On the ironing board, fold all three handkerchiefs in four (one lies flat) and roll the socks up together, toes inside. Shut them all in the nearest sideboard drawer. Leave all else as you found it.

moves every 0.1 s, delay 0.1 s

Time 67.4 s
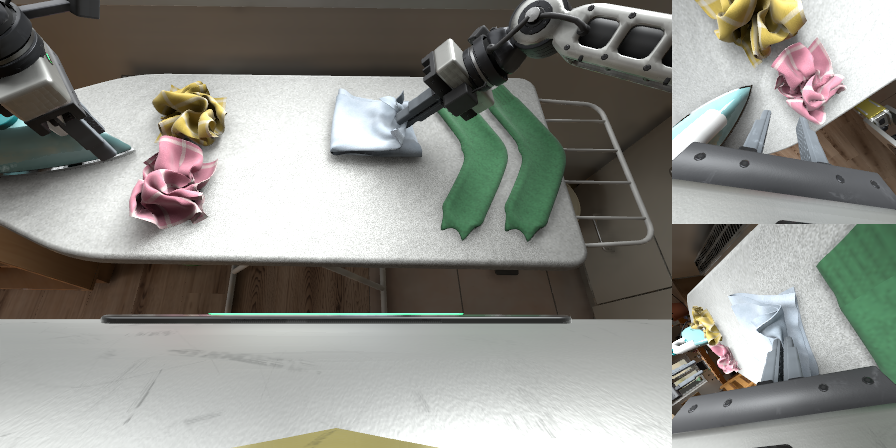C566 R528606345436576501576564493003e605544289 L423586318501600499556499417037e375520266 E500566

hold
R500500500
R500500500500499500510
R500500501500499500507
R500499501500500500507
R501499500
R502499500500500500516
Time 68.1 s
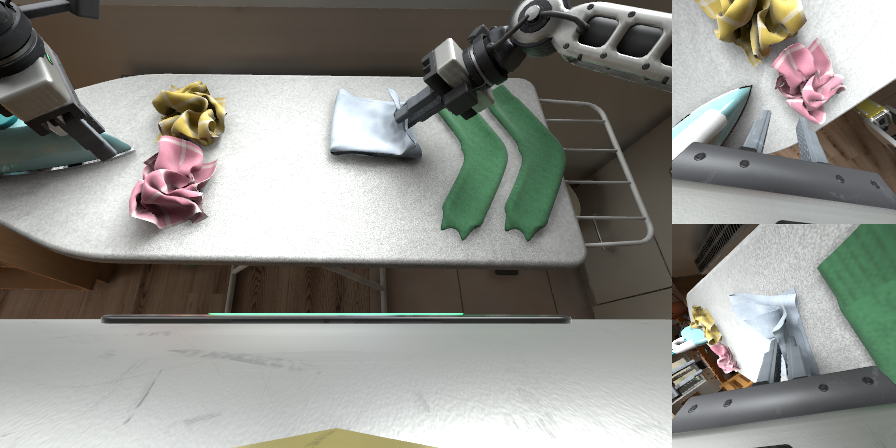C566 R528606345436576500576564494014e605544289 L423586318501600499556499417037e375520266 E500566

R502499500
R503498501500500499504
R506494500500500496500
R510489500500500493503e504483502
R513484500500500491500
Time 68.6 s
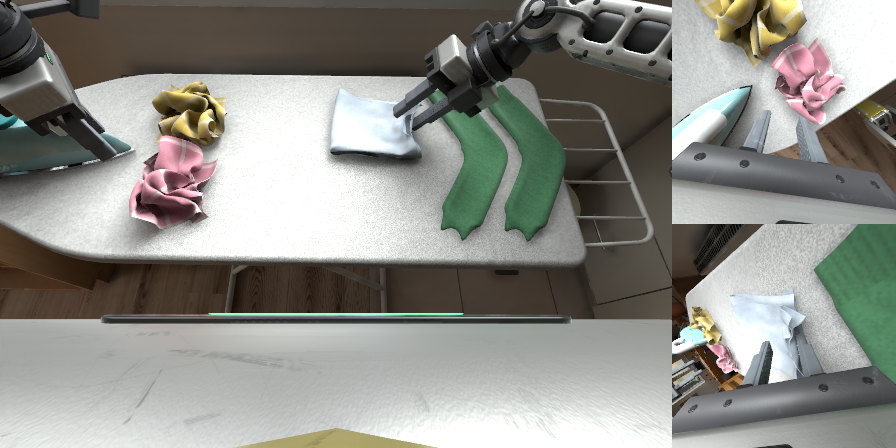C566 R530605345437578500578562494034e605543289 L423586318501600499556499417037e375520266 E500566

R514482500500500490500
R509482499499502489500
R505483498498505488500
R502484495497506487500
R501483492497507487500
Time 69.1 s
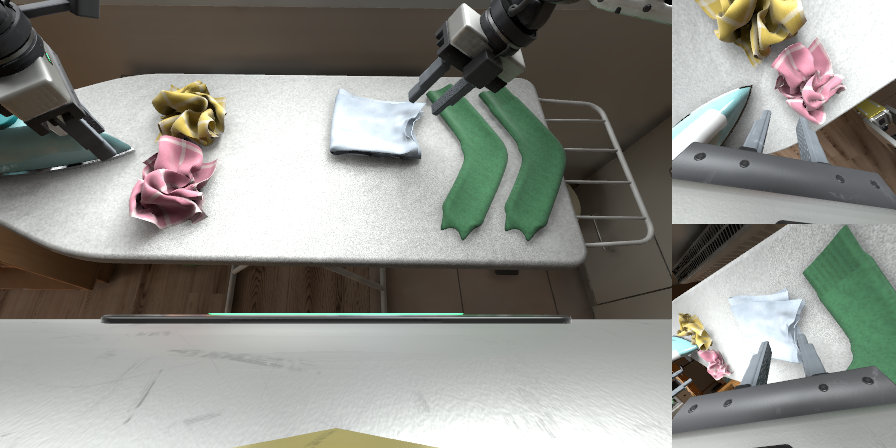C566 R535596345453589501588546490037e607532290 L423586318501600499556499417037e375520266 E500566

R501484490497507487500
R501484489497506487500
R501486489498505488500
R500488490498505490500
R500492492498504493500
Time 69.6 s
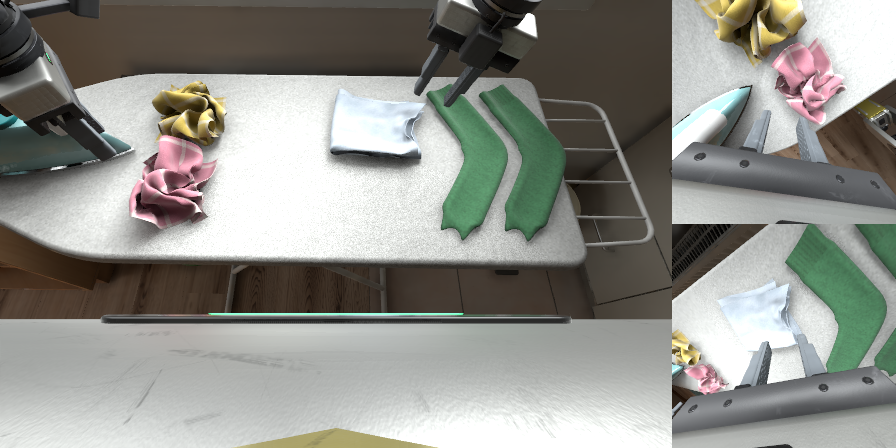C566 R536588340474597501594526478037e604523293 L423586318501600499556499417037e375520266 E500566

R500495494499502496500
hold
hold
R500500500
hold
hold
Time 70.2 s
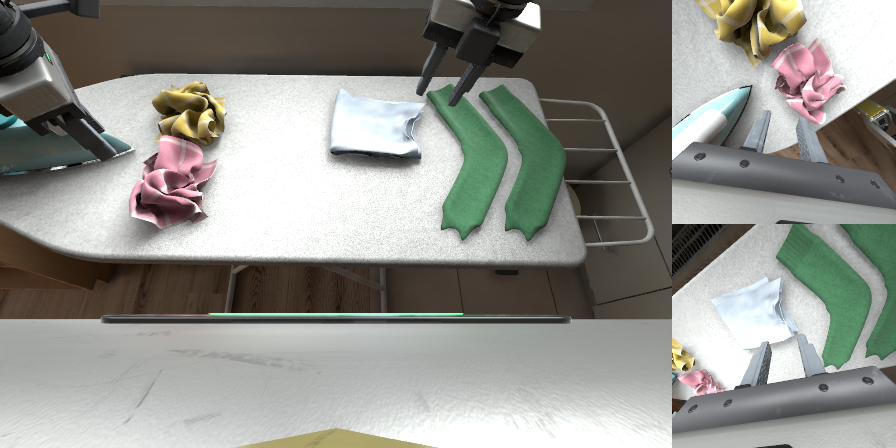C566 R536585337483598500595517474037e603521294 L423586318501600499556499417037e375520266 E500566

L500500501500501500500
L501500501500503500500
L501500502500506500500
L501501504500509500500
L502502505500512500500
L502503505500513500497
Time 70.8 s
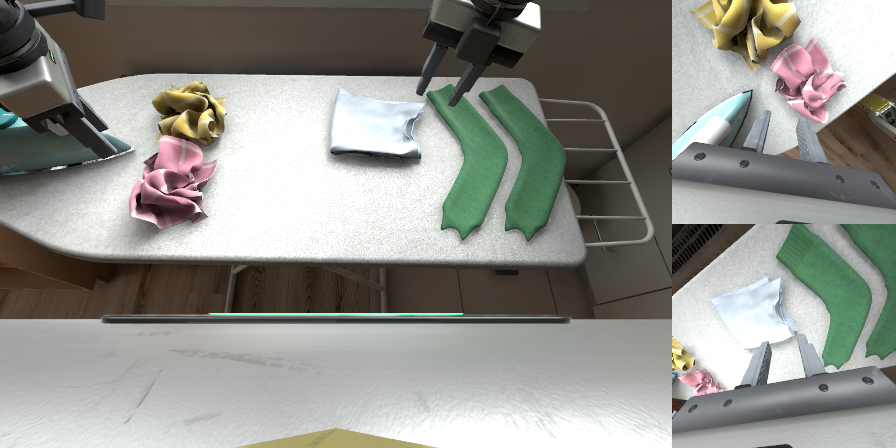C566 R536585337483598500595517474037e603521294 L424586320501600499547499412037e375520267 E500566

L502504505501513500500
L502504505501514500500
L502505505500514501500
L501506506500513501500
L501509505500513500500
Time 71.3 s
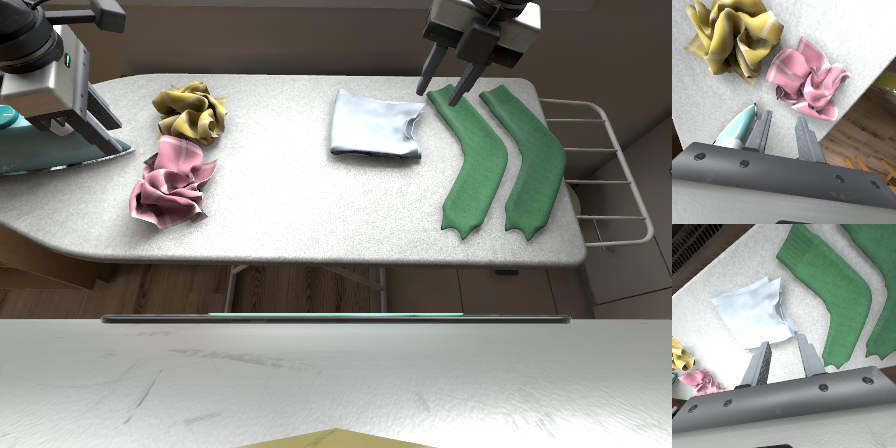C566 R536585337483598500595517474037e603521294 L425589322500600500523500403034e377520270 E500566

L501512505500513500497
L501515504500512500500
L501516503501510500500
L501513502501508500500
L501508502500505500500
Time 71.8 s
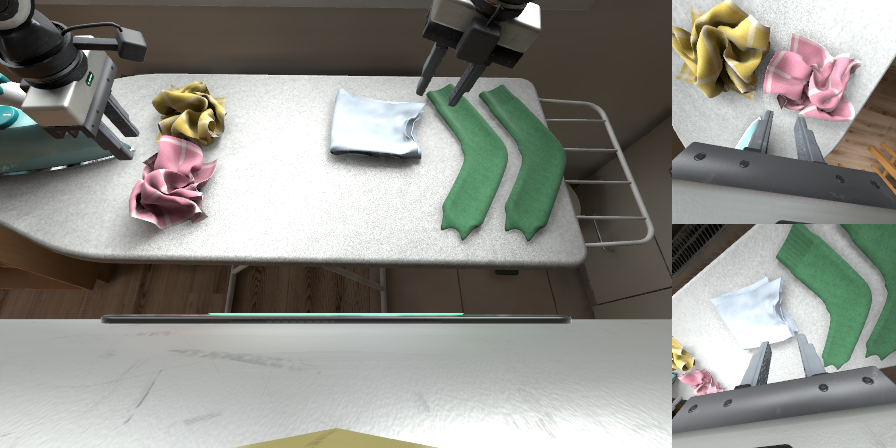C566 R536585337483598500595517474037e603521294 L425596325500600500502500400031e378522273 E500566

L500504501
hold
hold
hold
L500501500
L500502501500499500500e500497500
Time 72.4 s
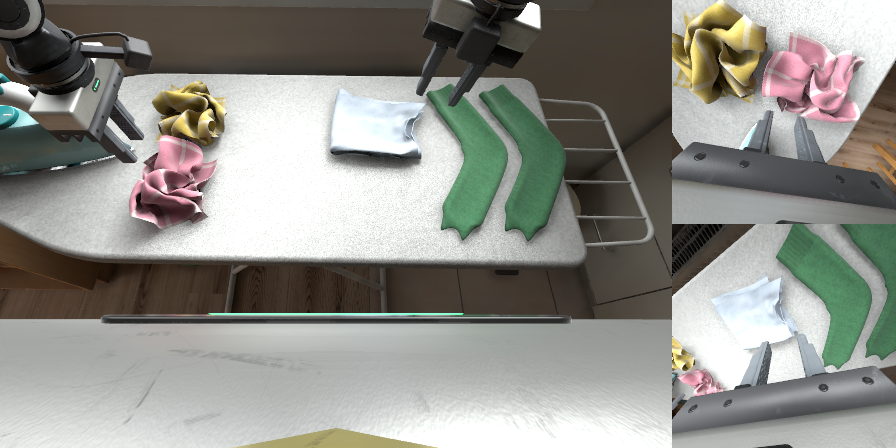C566 R536585337483598500595517474037e603521294 L425597325500600500499500400031e378523274 E500566

L500505501500498500500e500498501
L500507502500498500496e500500501
L499511502500498500500e501503503
L499512502500497500500e502503503
L500511502500497500500
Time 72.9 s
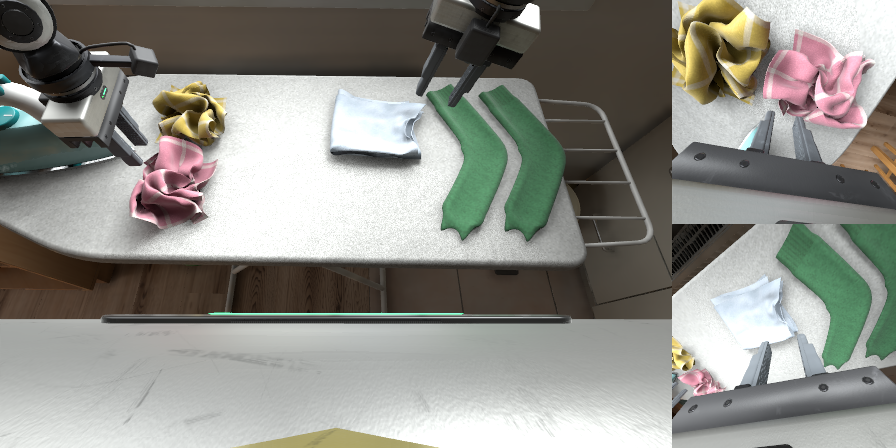C566 R536585337483598500595517474037e603521294 L425602326500600500502500400027e379523275 E500566

L500511501500497500500
L500512500
L500512500
L500511500
L500509500
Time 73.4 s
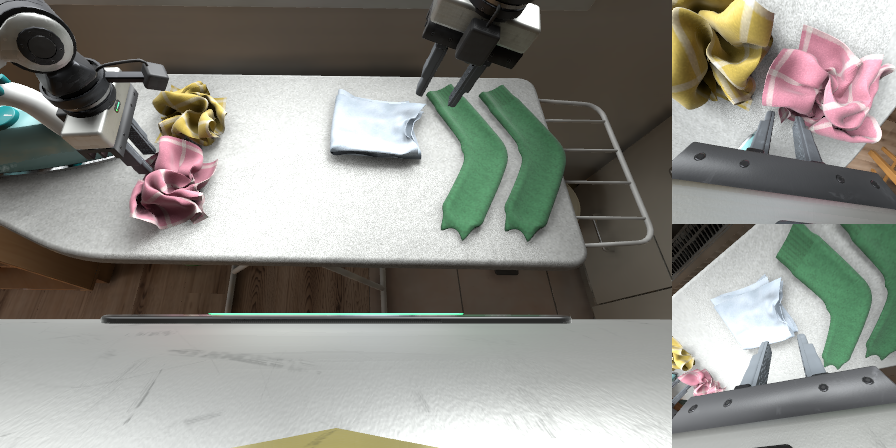C566 R536585337483598500595517474037e603521294 L425608326500600500506500400027e380525277 E500566

L500506500
L500504500
hold
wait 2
L500500500500500500497
hold
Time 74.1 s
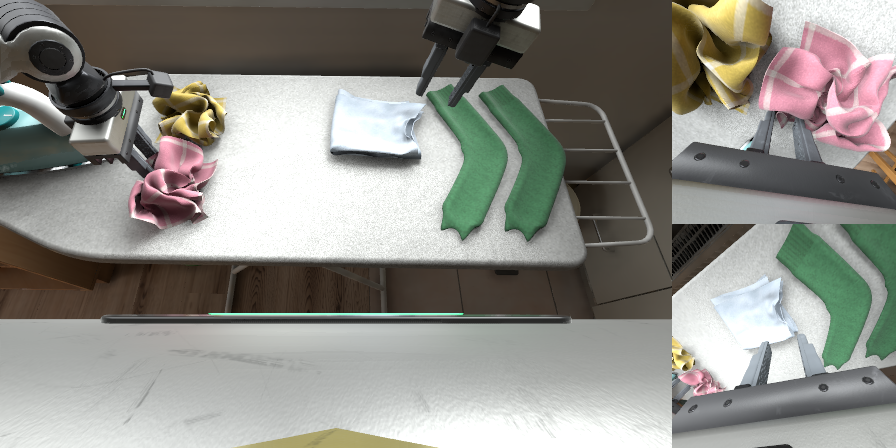C566 R536585337483598500595517474037e603521294 L425610326500600500506500400027e380526277 E500566

L500500500500500500493
hold
hold
hold
L500500500500500500494
hold
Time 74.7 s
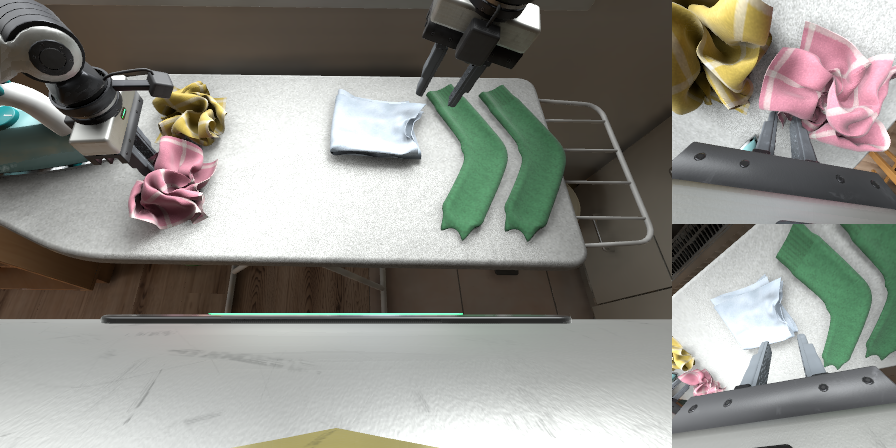C566 R536585337483598500595517474037e603521294 L425610326500600500506500400018e380526277 E500566

hold
hold
L500500500500500500496
hold
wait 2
L500500500500500500495
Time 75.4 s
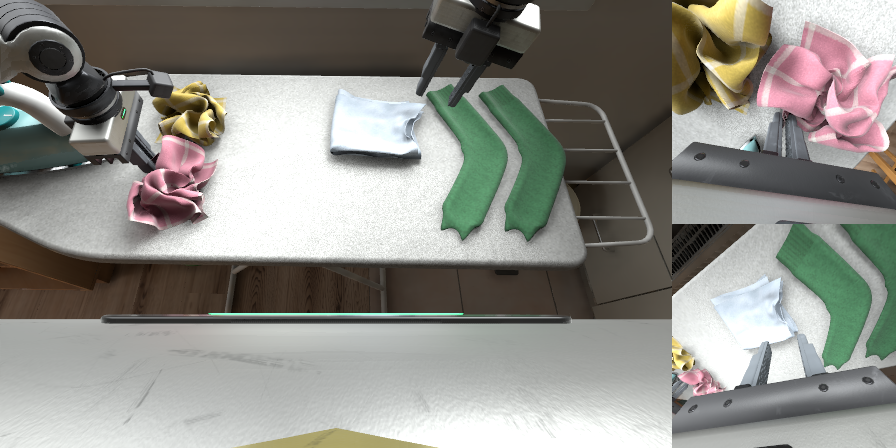C566 R536585337483598500595517474037e603521294 L425610326500600500506500400007e380526277 E500566

hold
hold
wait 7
R497500499499502500500 L499499500
R493500498499504500500 L499499500500500499500
R486501497499507500500 L499498500
